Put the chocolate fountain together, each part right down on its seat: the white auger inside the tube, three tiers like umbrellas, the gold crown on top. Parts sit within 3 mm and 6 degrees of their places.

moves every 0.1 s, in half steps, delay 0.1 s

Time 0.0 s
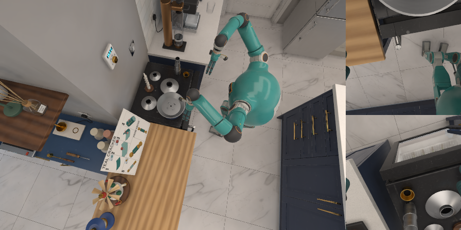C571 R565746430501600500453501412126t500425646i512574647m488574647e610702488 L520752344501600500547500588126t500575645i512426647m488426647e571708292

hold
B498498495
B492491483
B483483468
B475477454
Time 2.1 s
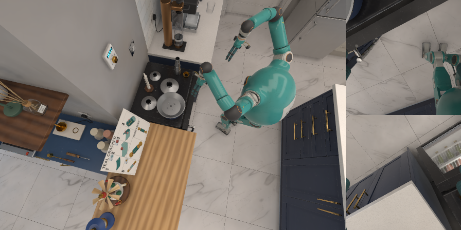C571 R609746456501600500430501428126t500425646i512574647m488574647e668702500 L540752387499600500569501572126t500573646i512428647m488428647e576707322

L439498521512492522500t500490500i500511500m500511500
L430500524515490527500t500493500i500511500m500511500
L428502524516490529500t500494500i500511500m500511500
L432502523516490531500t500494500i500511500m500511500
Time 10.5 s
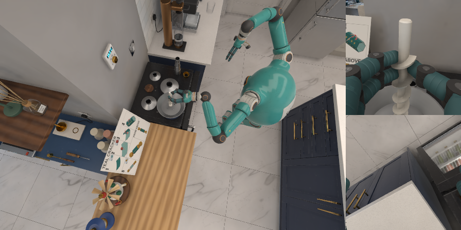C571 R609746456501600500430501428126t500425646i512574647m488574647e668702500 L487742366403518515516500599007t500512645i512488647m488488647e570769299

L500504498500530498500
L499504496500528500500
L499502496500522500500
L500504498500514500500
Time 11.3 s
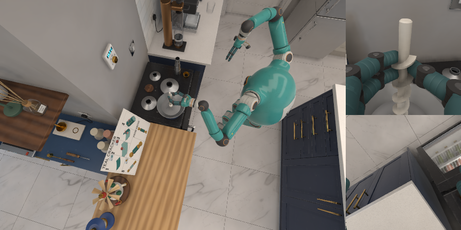C571 R609746456501600500430501428126t500425646i512574647m488574647e668702500 L487745366410519539540500592007t500512645i512488647m488488647e577777295

L500512498
L498516499
L498500500
hold
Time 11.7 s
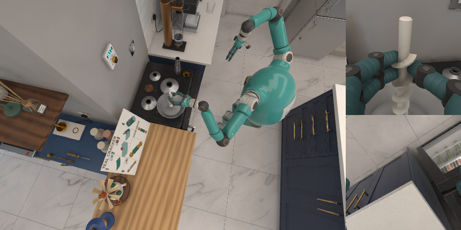C571 R609746456501600500430501428126t500425646i512574647m488574647e668702500 L488746366410518539540501592007t500512645i512488647m488488647e578778295

hold
hold
hold
hold
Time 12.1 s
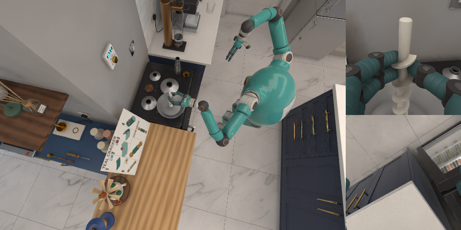C571 R609746456501600500430501428126t500425646i512574647m488574647e668702500 L488745366410519539540500592007t500512645i512488647m488488647e577777295

L498496499
L498492499
L500490500
L502490501
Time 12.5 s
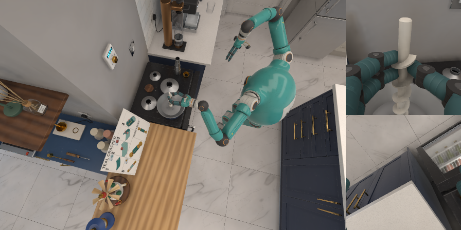C571 R609746456501600500430501428126t500425646i512574647m488574647e668702500 L487744366410519539540500592007t500512645i512488647m488488647e577777295

hold
L500498500
hold
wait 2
L500500502500494498500
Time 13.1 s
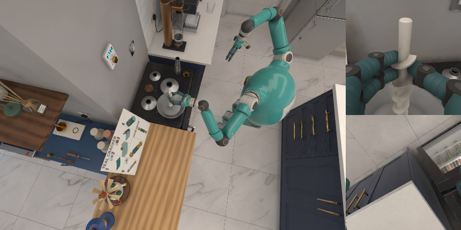C571 R609746456501600500430501428126t500425646i512574647m488574647e668702500 L487743366410519539540500592007t500512645i512488647m488488647e576776296

L500502502500490498500
L500502502500488498500
L500502502500488498500
L502504501500492498500
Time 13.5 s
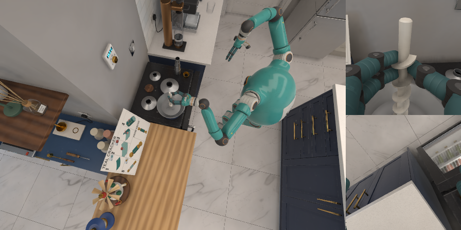C571 R609746456501600500430501428126t500425646i512574647m488574647e668702500 L487744366408520534534500594007t500512645i512488647m488488647e575775296

L502508500500496500500
L500510498
L498510500
L500510500
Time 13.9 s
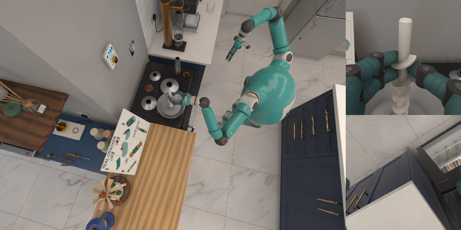C571 R609746456501600500430501428126t500425646i512574647m488574647e668702500 L488745366407521530530500595007t500512645i512488647m488488647e575775297

L500514500
L500516498
L498500499500500498500
hold
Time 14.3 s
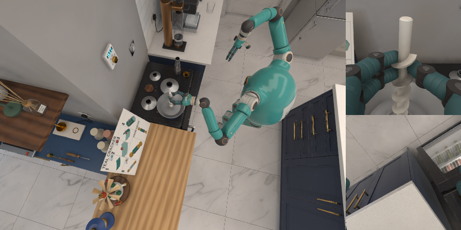C571 R609746456501600500430501428126t500425646i512574647m488574647e668702500 L488746366407519530531500595007t500512645i512488647m488488647e575776296

hold
hold
hold
hold
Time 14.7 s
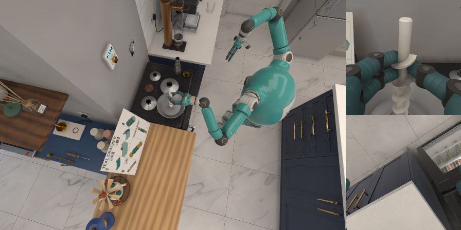C571 R609746456501600500430501428126t500425646i512574647m488574647e668702500 L488745366407520530531500595007t500512645i512488647m488488647e575775297

L500496500
L500492500
L500490500
L500490500
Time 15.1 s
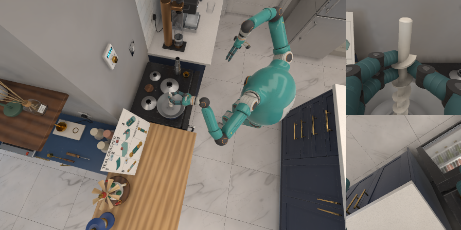C571 R609746456501600500430501428126t500425646i512574647m488574647e668702500 L488745366407520530530500595006t500512645i512488647m488488647e575775297

hold
hold
hold
L500500502500498498500
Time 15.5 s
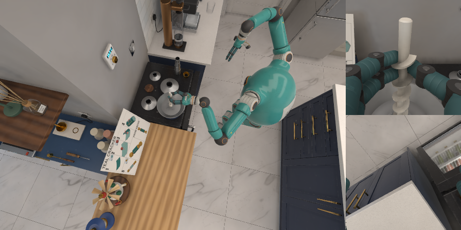C571 R609746456501600500430501428126t500425646i512574647m488574647e668702500 L487744366407520530531500595006t500512645i512488647m488488647e574774297

L500500502500492498500
L499502502500488498500
L499502502498488499500
L500504502498490499500
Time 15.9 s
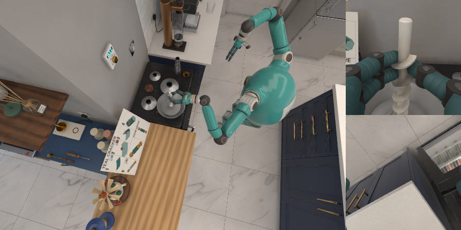C571 R609746456501600500430501428126t500425646i512574647m488574647e668702500 L487744366405522524525500597006t500512645i512488647m488488647e573772298

L502506501500494500500
L500508500
L500510500
L500510500
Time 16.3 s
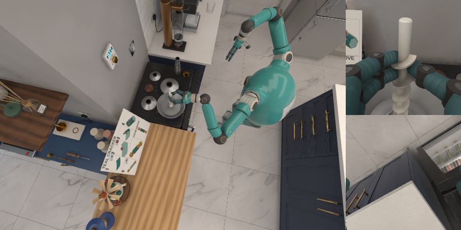C571 R609746456501600500430501428126t500425646i512574647m488574647e668702500 L487745367405522520521501598006t500512645i512488647m488488647e572771298

L500512500
L500512500
L500510500
L500506500
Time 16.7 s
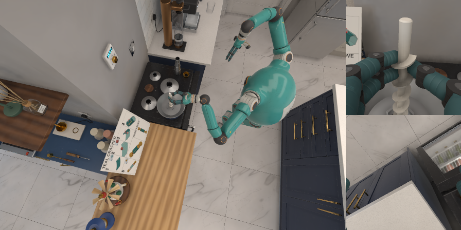C571 R609746456501600500430501428126t500425646i512574647m488574647e668702500 L487748367405522520521501598006t500512645i512488647m488488647e573773298

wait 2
Lt500496499i500504499m500504499
L502502500t500501500i500501500m500501500
Lt500502500i500498500m500499500
Lt500503500i500497500m500497500
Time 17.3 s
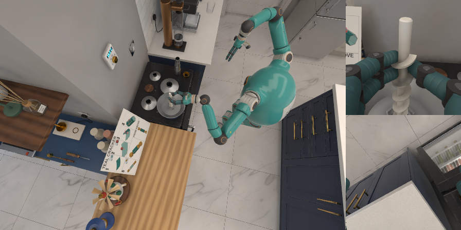C571 R609746456501600500430501428126t500425646i512574647m488574647e668702500 L488748367405522521521501598009t500514646i512488647m488487647e573773298

Lt500503500i500496500m500496500
Lt500507500i500491500m500492500
Lt500515500i500482499m500485499
Lt500520500i500475499m500480500
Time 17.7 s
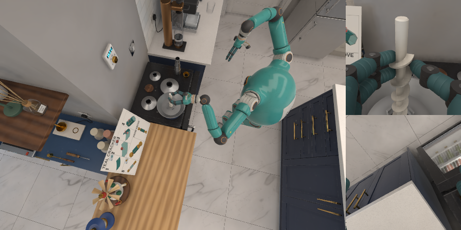C571 R609746456501600500430501428126t500425646i512574647m488574647e668702500 L488748367405522521521501598019t500518646i512482647m488482647e573773298

L510500498i500477499m500484500
L523498494i500490500
L544496493i500499500
L557496496500502498500
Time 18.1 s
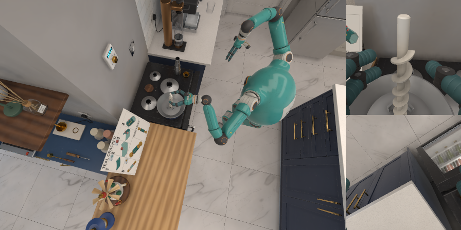C571 R609746456501600500430501428126t500425646i512574647m488574647e668702500 L493748366405522521521501598056t500536646i512461646m488465647e575775296

L559498512500506498500i500503501
L554502534500508498500i500502500
L547506565500512498500
L541510589499516496500
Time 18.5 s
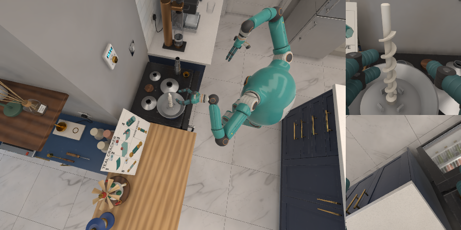C571 R609746456501600500430501428126t500425646i512574647m488574647e668702500 L504748370406523525526501597056t500537646i512463647m488464647e576776296

L533516599497518497500
L530518602497520497500e463442526
L528518602499522496500e467436525
L526520603499522496500e465432533
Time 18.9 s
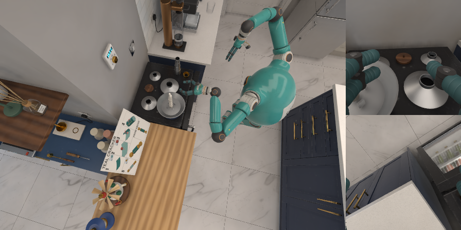C571 R609746456501600500430501428126t500425646i512574647m488574647e668702500 L511751392411525537539501592055t500537646i512464646m488464647e569766301

L524520603499522496500
L524522603499524494500
L524522603499524494500
L523524601499522496500
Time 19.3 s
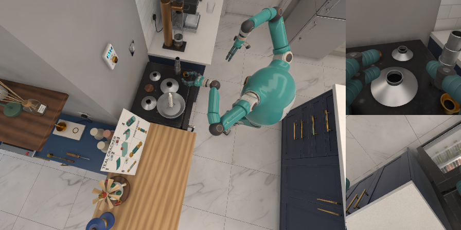C571 R609746456501600500430501428126t500425646i512574647m488574647e668702500 L517756415419529551553500585055t500537646i512464646m488464647e561750309

L519526600500520498500
L511526600499518496500
L498524589499514496500
L485520572500510498500
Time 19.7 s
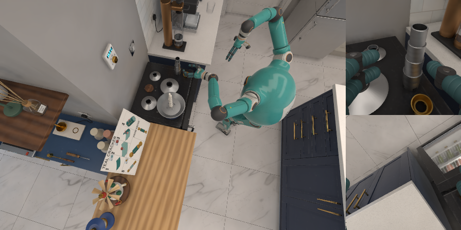C571 R609746456501600500430501428126t500425646i512574647m488574647e668702500 L520761436427531561564500577055t500537646i512464646m488464647e561724327

L477514549500508498500
L478508528
L488502511
hold
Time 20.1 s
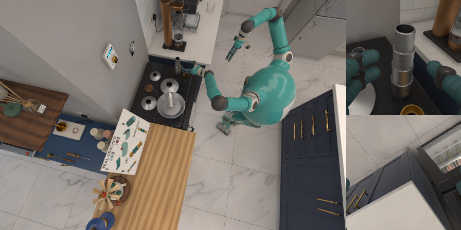C571 R609746456501600500430501428126t500425646i512574647m488574647e668702500 L516764446430532564567500574055t500537646i512464646m488464647e561715340

hold
hold
hold
hold
